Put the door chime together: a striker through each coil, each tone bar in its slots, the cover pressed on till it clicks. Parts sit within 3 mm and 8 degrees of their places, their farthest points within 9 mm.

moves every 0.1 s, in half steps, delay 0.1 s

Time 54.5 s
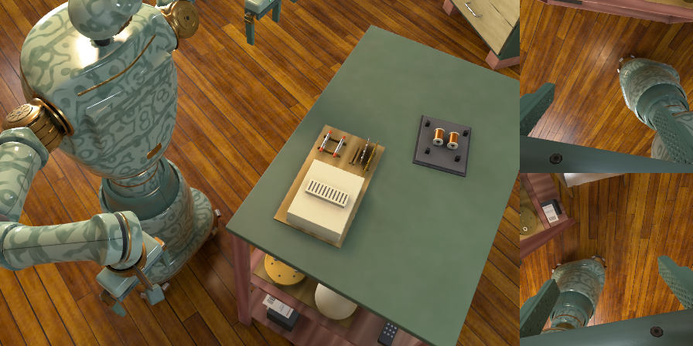C557 R447720327500600501442500419110e381693339 L505725516500600500442500419110e456657568

hold
B500502498
B499507491
R501498502 L501500502 B497514482
B496521473
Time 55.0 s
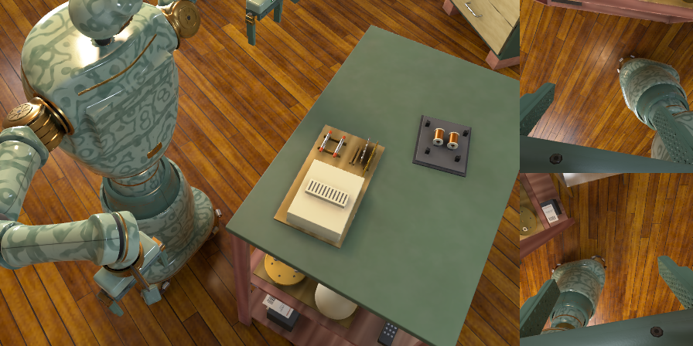C557 R445720328500600501439501420110e379693342 L508725515500600500439500420110e460657569

B495527465
B494532457
B494538451
B494543445
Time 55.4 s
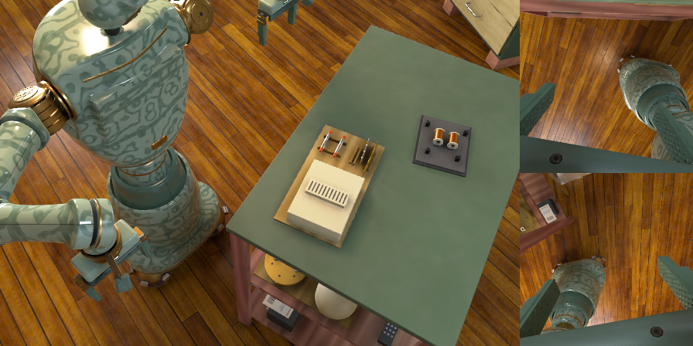C557 R432720336500600501430501429110e369693358 L518725513500600500430500429110e477657572

B493546440
L501500502 B492549437
R498500501 B492551434
B493552433
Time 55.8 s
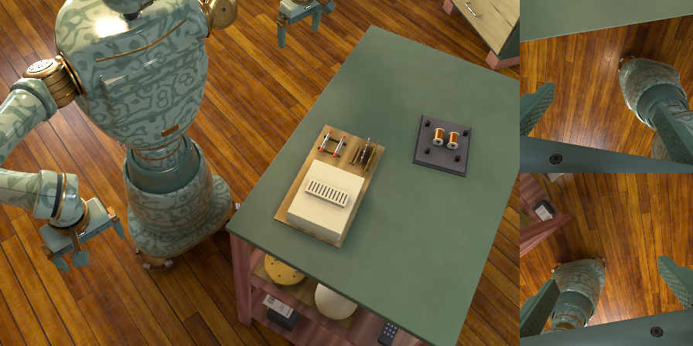C557 R416720350500600501418501443110e358693383 L534725508500600500418500443110e504657573

B493551433
B493550435
B493548437
B493546441
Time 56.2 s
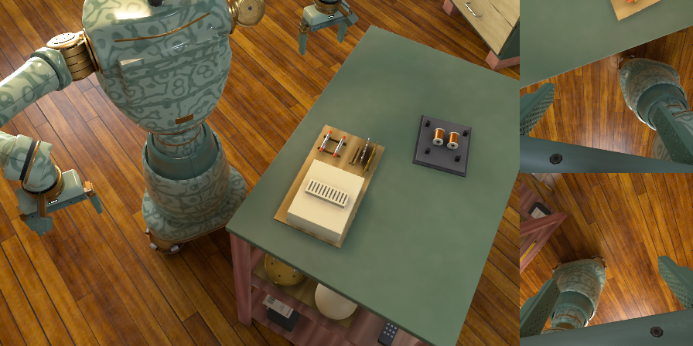C557 R400720369500600501407500463110e351693411 L550725497500600500407500463110e533657568

B493542446
B494537452
B495531459
B495526467
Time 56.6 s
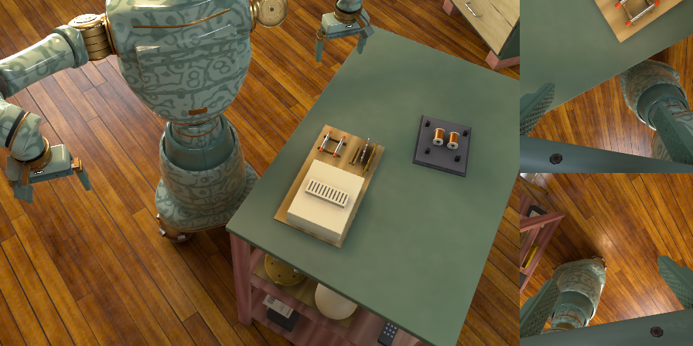C557 R394720382500600500403500475110e350693433 L558725490500600500403500475110e553657561

B496520475
B498513484
B499505492
hold
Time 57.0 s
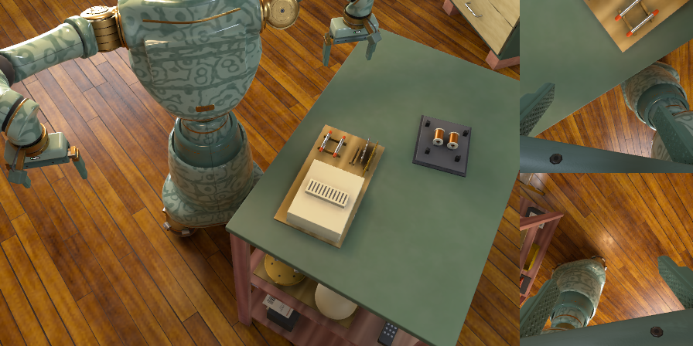C557 R391720387500600500402500480110e350693441 L562725486500600500402500480110e560657558

hold
hold
hold
hold
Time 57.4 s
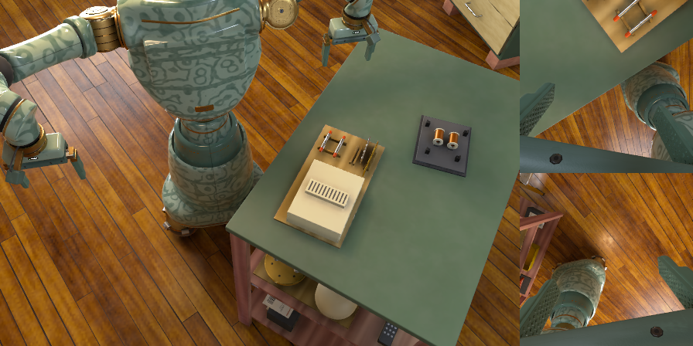C557 R391720387500600501402500480110e350693441 L561725486500600500402500480110e560657558

hold
L486510491500514500460e526516490
L473522480500532500460e550532474
L457538467500550500460e562536450
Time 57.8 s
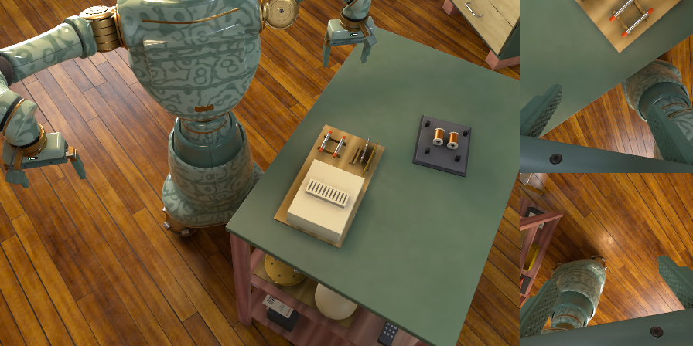C557 R391720387500600500402500480110e350693441 L557728483500600500400500496070e565661556

L445552457500562500460e565534428
L446562459500562500460e558534418
L455566466500554500486e548534419
L467554476498540501500
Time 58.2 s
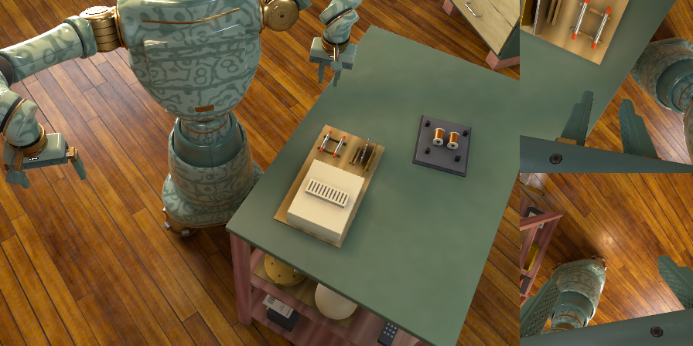C557 R391720387500600501402500480110e350693441 L547740475501600501406500534026e577667539

L479536484499526503500
L489516494
hold
hold
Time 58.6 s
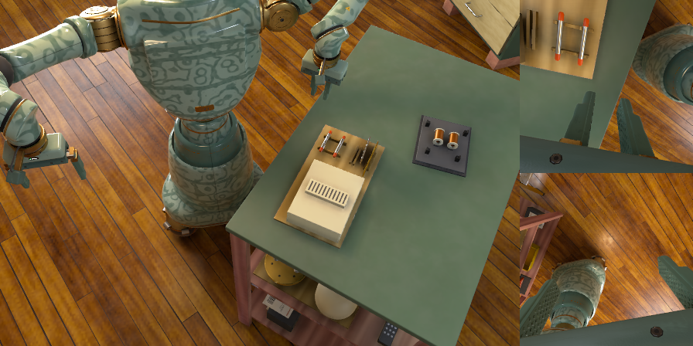C557 R391720387500600501402500480110e350693441 L545745473500600500411500545026e580670533

hold
hold
hold
L508514499
L518532497
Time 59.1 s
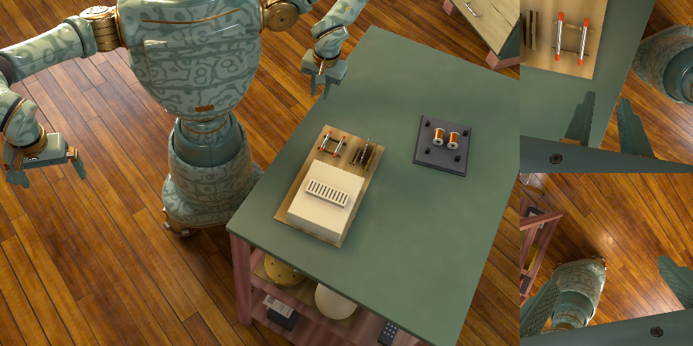C557 R391720387500600501402501480110e350693441 L546747473500600500410500545026e581671533

L530550495
L538564494499498498500
L541568495e527558498
L539564496
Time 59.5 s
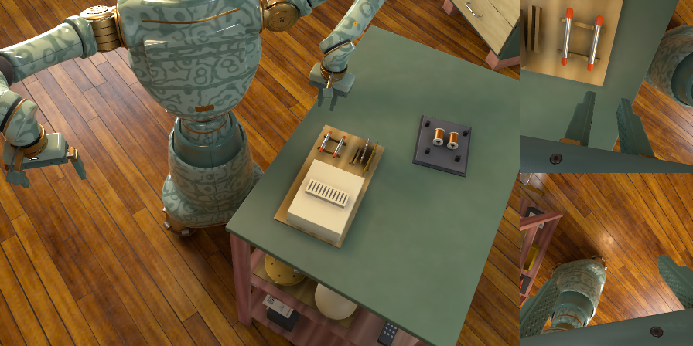C557 R391720387500600501402501480110e350693441 L554761472500600500410500544026e586681532

L530548495500498500500
L518530497
L508514499
hold
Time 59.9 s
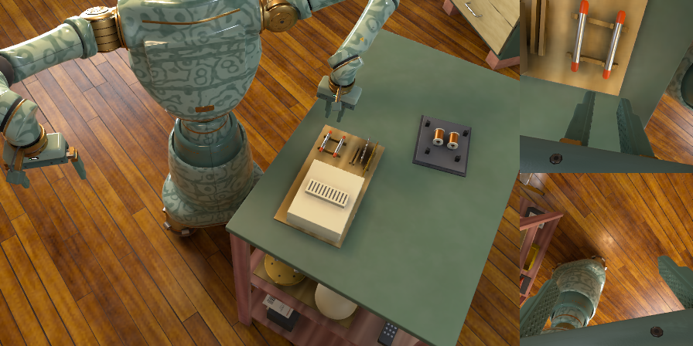C557 R391720387500600501402500480110e350693441 L557767471500600501410500543026e588687532

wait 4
L499498503
hold
hold
hold
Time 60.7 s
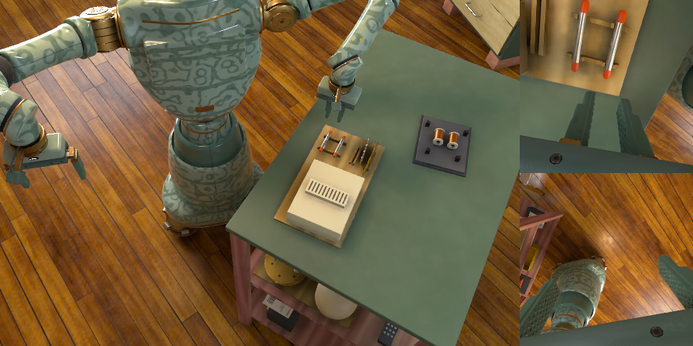C557 R391720387500600501402500480110e350693441 L557767471500600500410500543026e588687532

L501516497
L502534493498502501500
L500546489
L498548488
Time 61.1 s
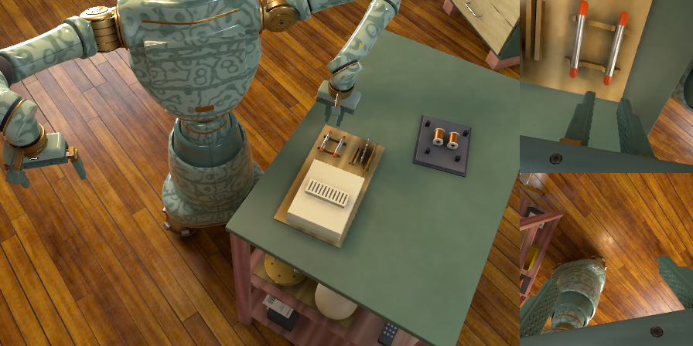C557 R391720387500600501402500480110e350693441 L557773470500600500410500544026e590692529

L495542487500502500500
L493530488
L495514493
L497504499
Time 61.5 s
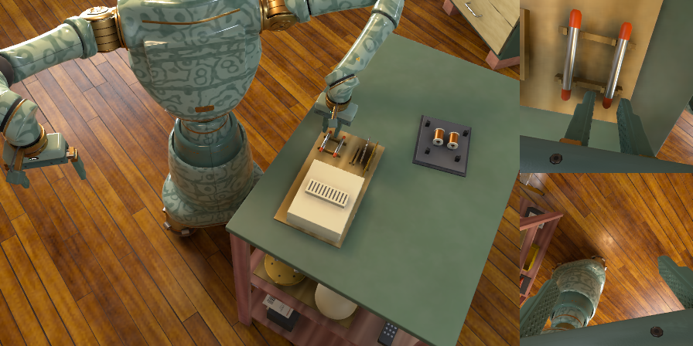C557 R391720387500600501402500480110e350693441 L557780468500600500410500544026e591694524

hold
hold
L500498500500500500474
hold
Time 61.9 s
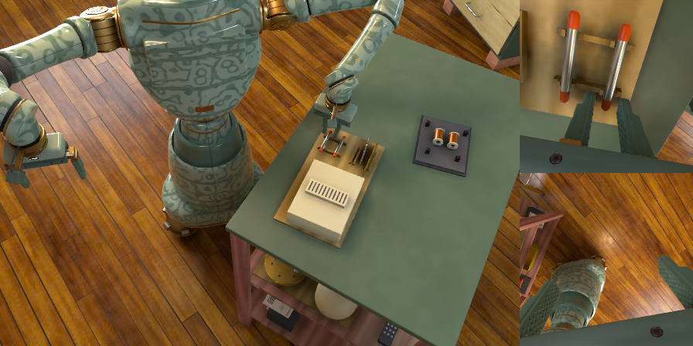C557 R391720387500600501402500480110e350693441 L556780468500600500410500544023e590694524

hold
hold
L501496502e502508506
L501478502
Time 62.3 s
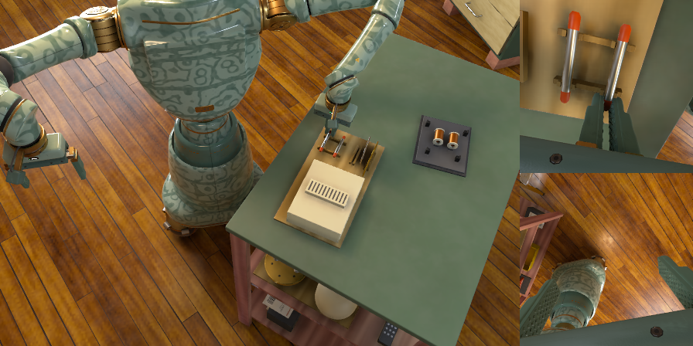C557 R391720387500600501402500480110e350693441 L557780468500600500410500544008e591694524

L501458502
L508446503
L523444504499498498500
L550460509499496498500
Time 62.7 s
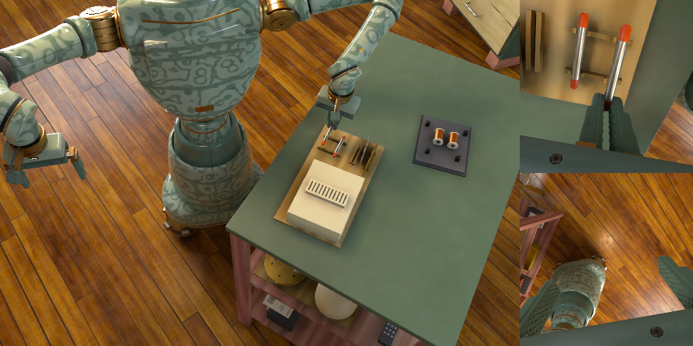C557 R391720387500600501402501480110e350693441 L560768468500600499410501544008e590692530

L576478514500496500500
L596488517500496500500
L607492517501494497500
L609494516501494497500
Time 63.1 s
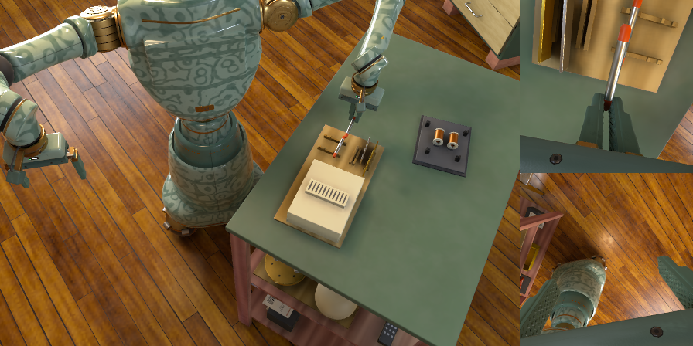C557 R391720387500600501402501480110e350693441 L581766471500600500409500541008e588689540

L611494515499494498500
L612492517499494498500
L612492517
L612494517499496498500
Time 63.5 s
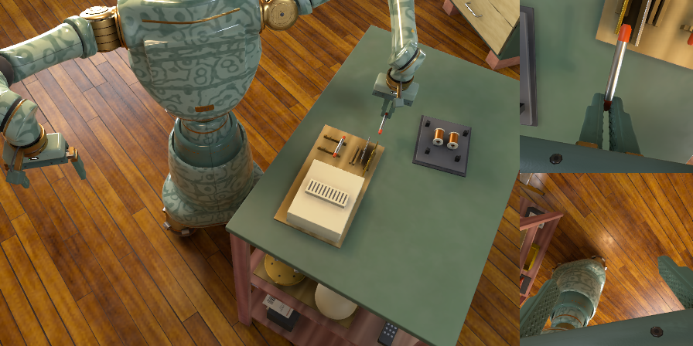C557 R391720387500600501402501480110e350693441 L602765474500600499408500538008e587688543

L611494515499494498500
L611494515
L613492515501496497500
L608492514501496497500
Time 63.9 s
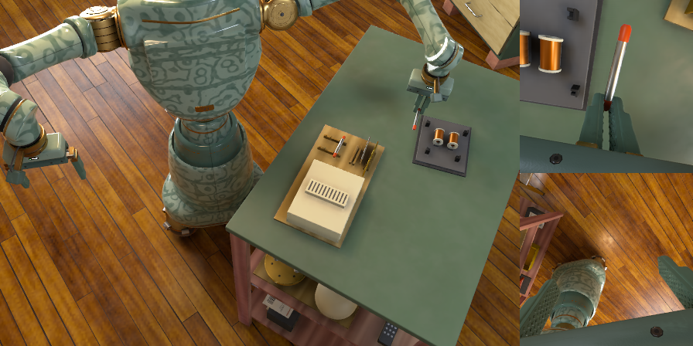C557 R391720387500600500402500480110e350693441 L625764478499600499406499535008e590695540

L599494513500496496500
L575496512499496496500
L551498510
L526500507501498497500
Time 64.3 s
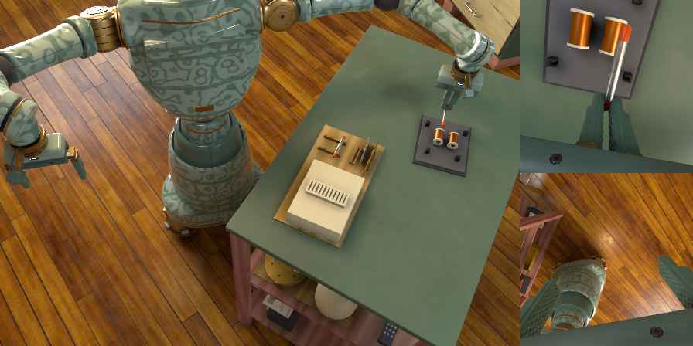C557 R391720387500600501402500480110e350693441 L642763480499600499406500533008e592711534

hold
hold
hold
L501512515501500502509e501464513
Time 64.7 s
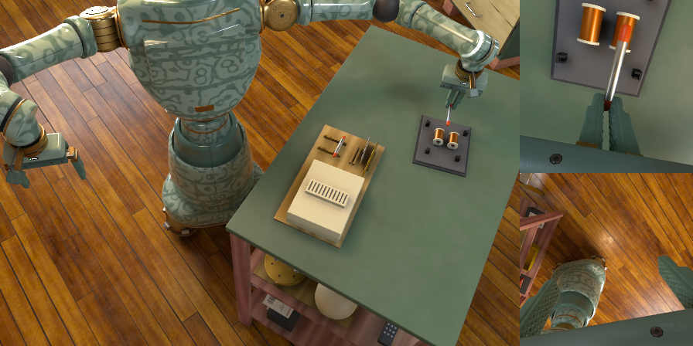C557 R391720387500600501402500480110e350693441 L642764481500600500405500532008e592714533

L503528529501498502500e495432519
L506540543e493432520
L508548548e495458515
L506550532500498500509
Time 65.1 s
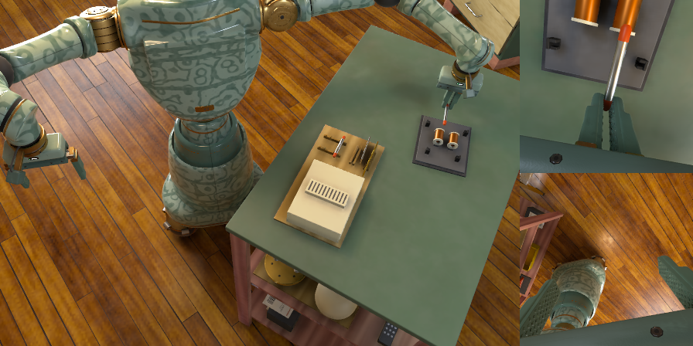C557 R391720387500600501402500480110e350693441 L644773490500600500405500531009e591702537

L502546510
L497530493
L494514485
L493502481
